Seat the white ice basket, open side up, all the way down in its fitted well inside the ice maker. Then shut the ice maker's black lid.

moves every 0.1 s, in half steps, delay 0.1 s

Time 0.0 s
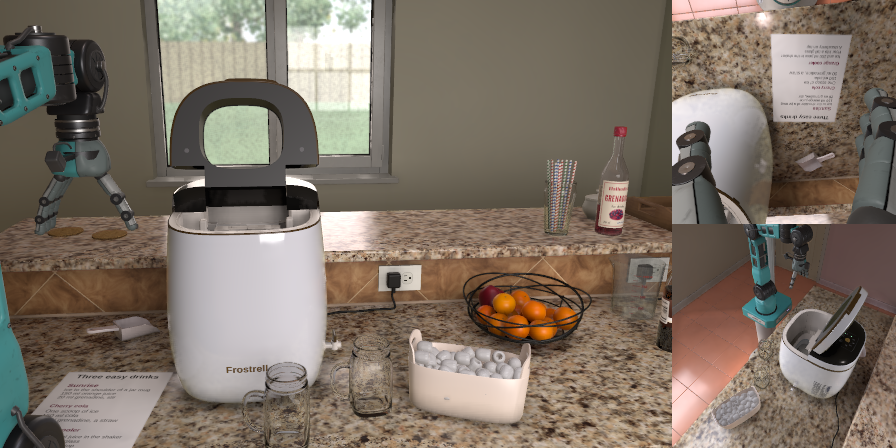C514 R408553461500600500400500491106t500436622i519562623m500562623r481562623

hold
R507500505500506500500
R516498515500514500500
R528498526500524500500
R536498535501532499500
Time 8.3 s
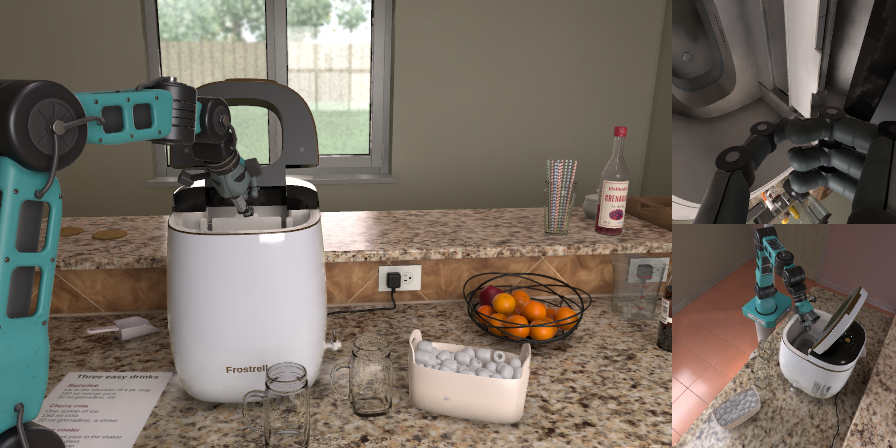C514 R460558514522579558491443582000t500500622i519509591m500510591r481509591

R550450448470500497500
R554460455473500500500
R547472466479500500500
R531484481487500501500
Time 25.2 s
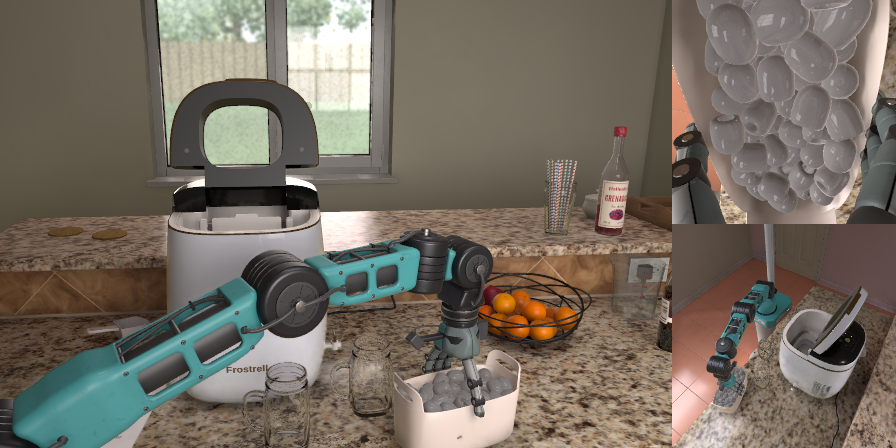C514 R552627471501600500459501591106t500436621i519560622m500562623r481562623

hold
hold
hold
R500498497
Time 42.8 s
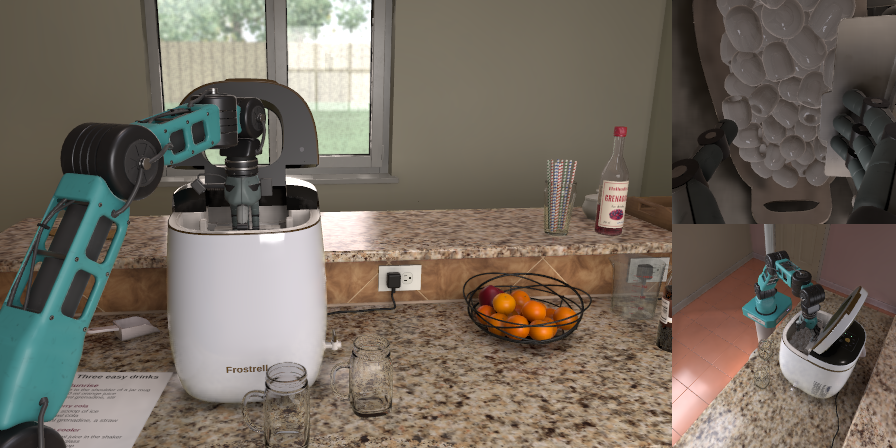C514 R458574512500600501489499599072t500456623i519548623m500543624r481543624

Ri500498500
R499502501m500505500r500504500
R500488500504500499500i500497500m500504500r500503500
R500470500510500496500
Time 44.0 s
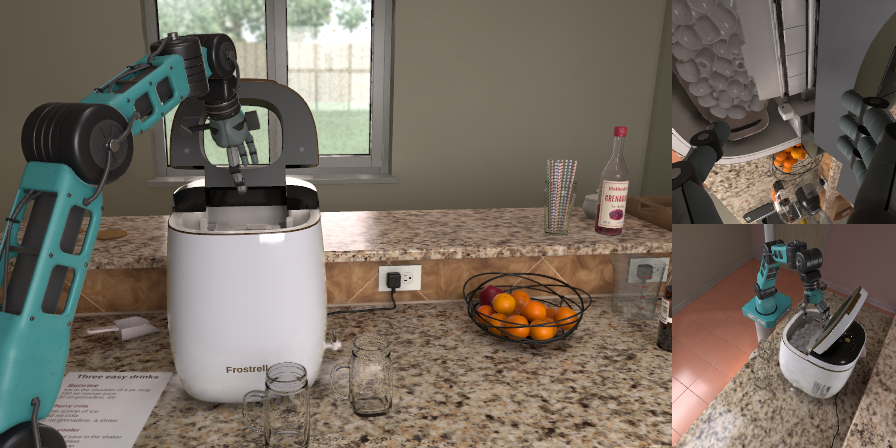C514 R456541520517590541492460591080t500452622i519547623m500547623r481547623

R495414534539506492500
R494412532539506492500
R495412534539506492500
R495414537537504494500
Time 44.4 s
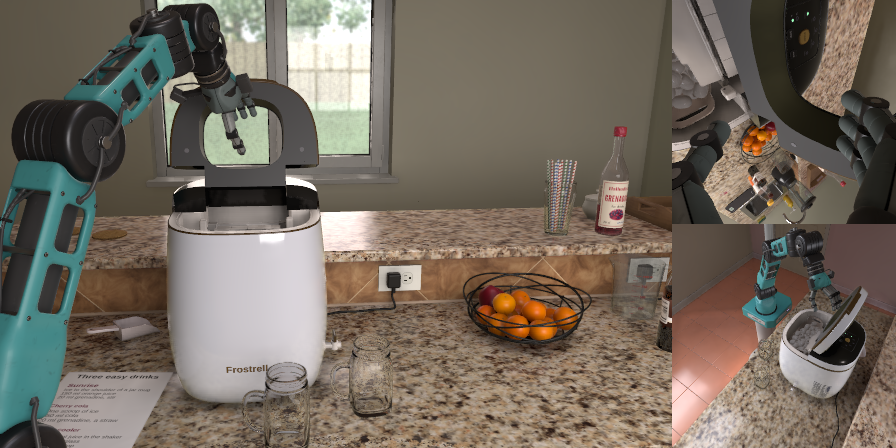C514 R455522527524574563494437577080t500452622i519547623m500547623r481547623

R495418537537504497500
R495428539536504498500
R493456552530502498500
R493492565520498498500
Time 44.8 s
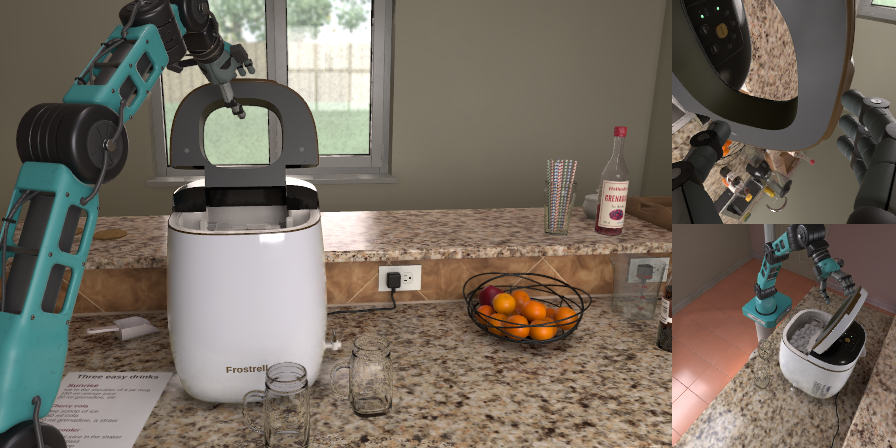C514 R454506535527555579494419559080t500452622i519547623m500547623r481547623

R493518570511498501500
R495532566507498502500t500501500i500497500m500498500r500498500
R495540552501496501500t500505500i500494500m500495500r500495500
R497538530496496501500t500508500i500491500m500491500r500491500
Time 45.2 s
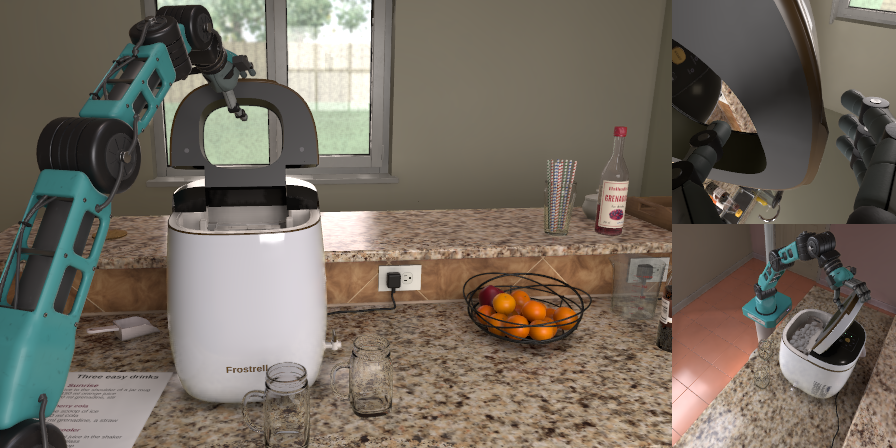C514 R453510549526549583494415552079t500452622i519546623m500546623r481547623

R500522503492498499500t500511500i500494500m500489500r500489500
R501504480492500499500t500509500i500494500m500495500r500495500
R505492466492500499500t500507500i500494500m500495500r500495500
R505488461492500499500t500497500i500498500m500499500r500498500
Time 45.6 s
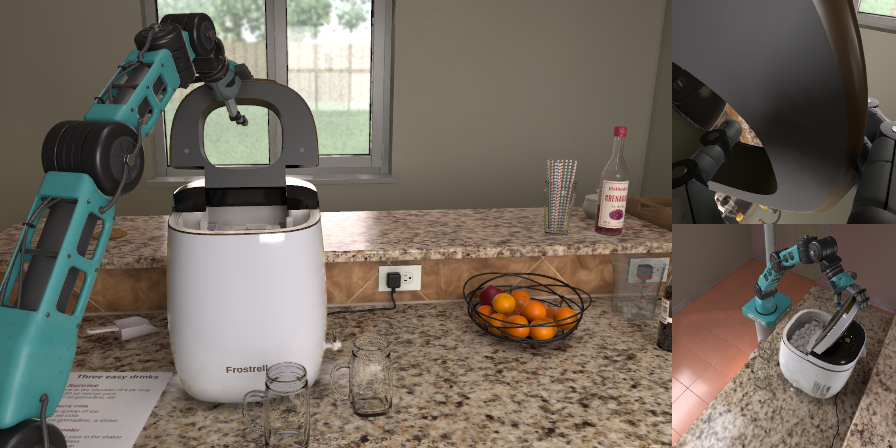C514 R453513549525553581493418556061t500462622i519538623m500537623r481539623

R505488461492502499500t500505500i500495500m500494500r500493500
R504486459492502499500t500516498i500490499m500489499r500487499
R505488461492500499500t500526495i500486498m500485498r500484498
R505488458492500499500t500519497i500491499m500490499r500489499
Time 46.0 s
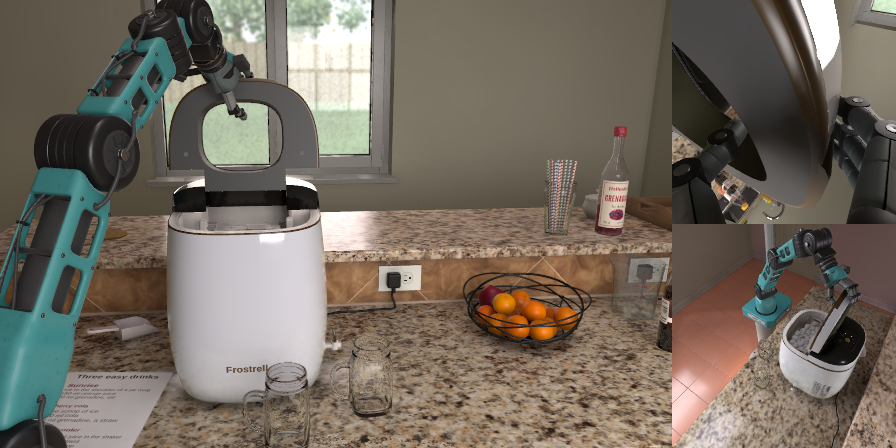C514 R454511541526558577493421562047t500469621i519531622m500530623r481533623

R504492456490500498500t500492501i500506501m500506501r500503501
R504492456490500498500t500485502r500508501
R504486451489500499500t500483502m500510501r500508501
R504488451489500499500t500490500m500504500r500504500
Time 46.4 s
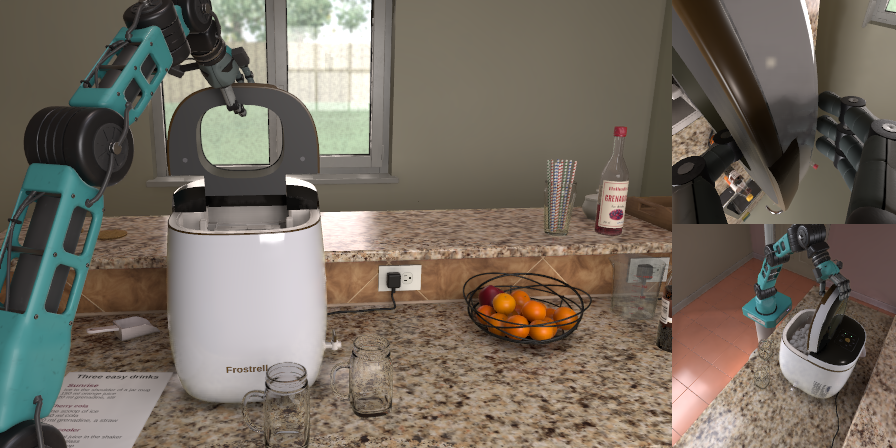C514 R455510532526563573492426566050t500467622i519532623m500531623r481532623

R504498453486500499500t500496500i500501500r500501500
R506504452486500499500t500501500
R507518448483500499500t500503500r500499500
R506526441483500499500t500499500i500504500m500504500r500503500
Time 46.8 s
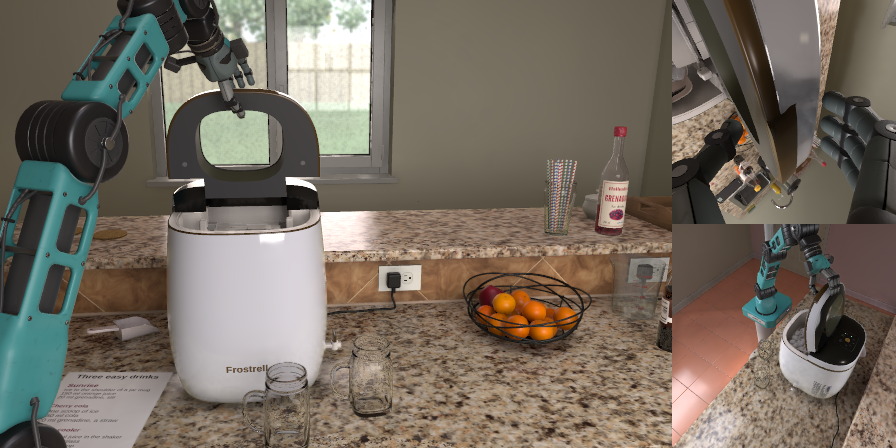C514 R456509522527569567492432573057t500462622i519534623m500534623r481534623

R507540438490502498500t500495500i500507500m500507500r500506500
R508548437502504496500t500494500i500508500m500508500r500507500
R505556437513506494500t500494500
R504566441520508493500
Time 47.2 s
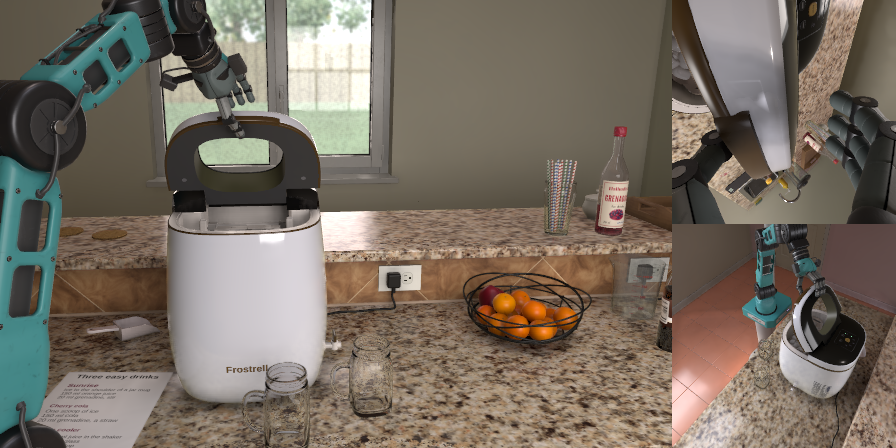C514 R458518509529571564491435575067t500458622i519540623m500540623r481540623

R503576444526510493500t500498499
R503588449529512493500
R501592459529512493500
R500588470529510496500
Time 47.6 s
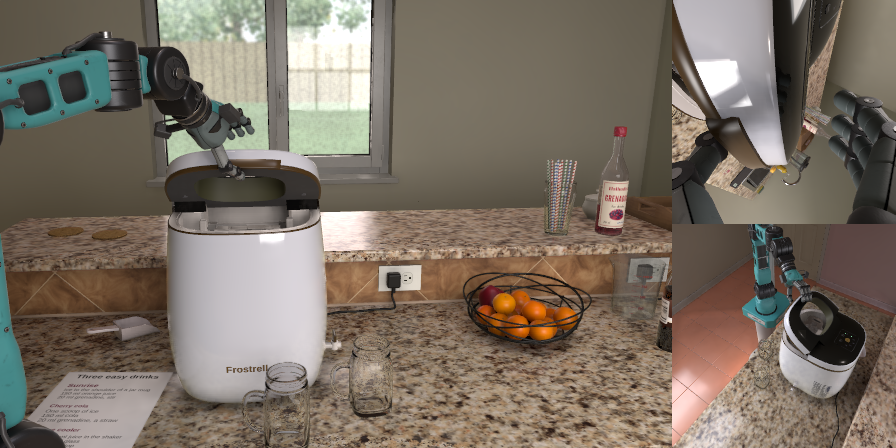C514 R459534498538555574493422562072t500454621i519542623m500542623r481541623

R500574479524508497500t500502500
R498560483518506500500
R498540486511504498500
R502526487504504499500t500503501
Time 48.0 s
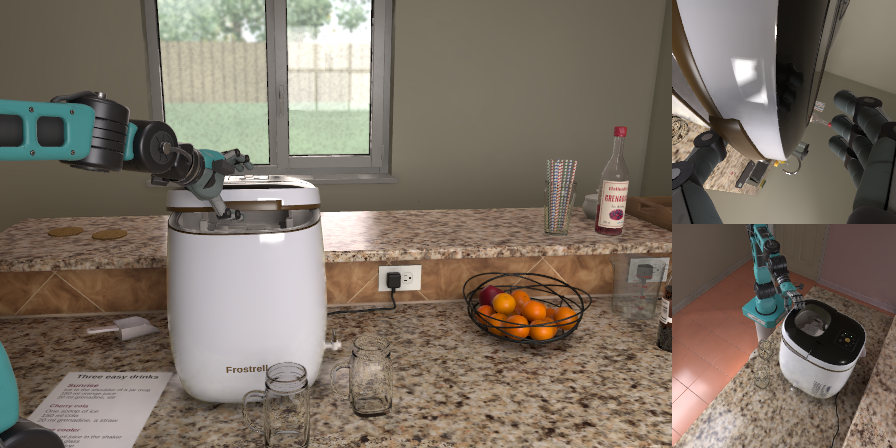C514 R459548494543542580494413549073t500454621i519542623m500542623r481541623

R502516487t500503501
R502512490t500504501
R502510493
R502512496
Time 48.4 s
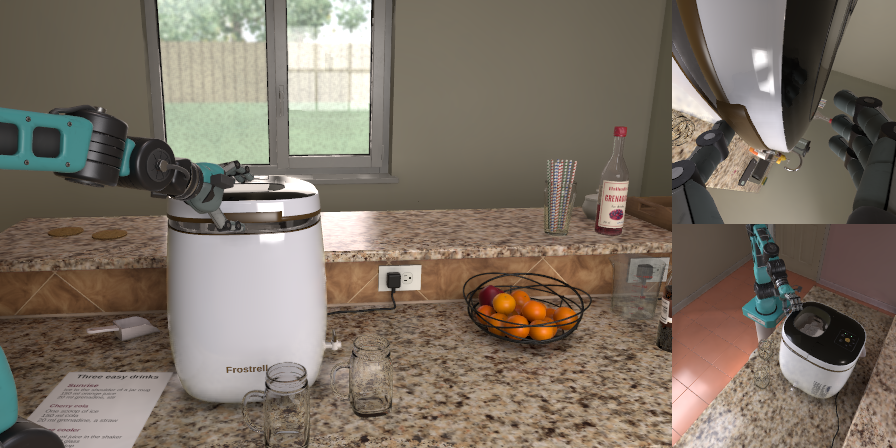C514 R459552492544541580495412548071t500456622i519542623m500542623r481541623

R500512497t500503500
R499510499t500503500
R499510499
R500510497t500499500
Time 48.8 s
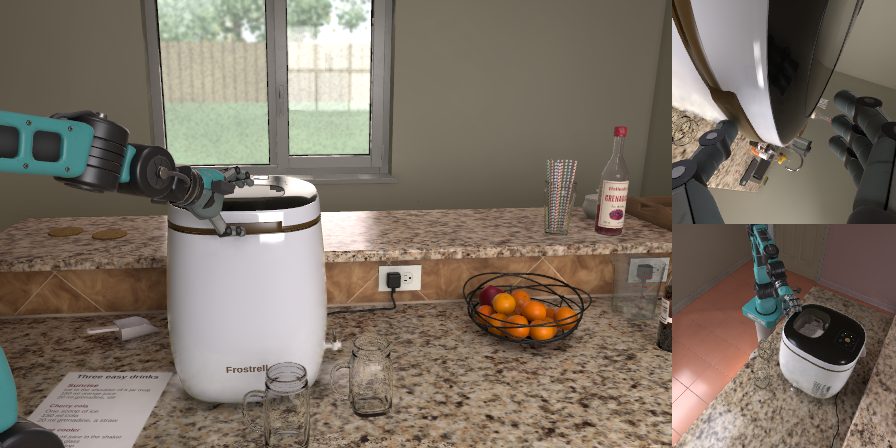C514 R459554491544541580494412548069t500458622i519542623m500542623r481541623

R500514497
R499518496500502500500
R500518494
R501514492
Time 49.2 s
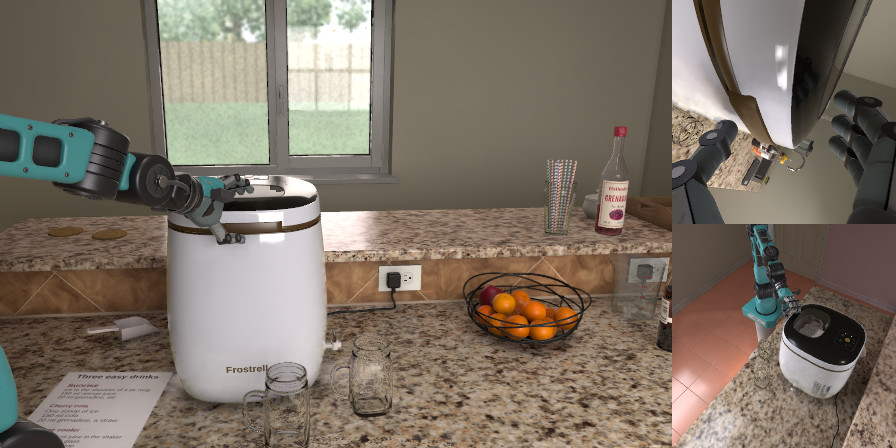C514 R459557490545541579495412548070t500457622i519542623m500542623r481541623

R502496485497502497500t500496500i500503500m500503500r500504500
R503470470495502497500t500493500i500507500m500507500r500508500
R504446456490504498500t500490500i500510500m500510500r500510500
R506430444486504496500t500488500i500512500m500512500r500512500
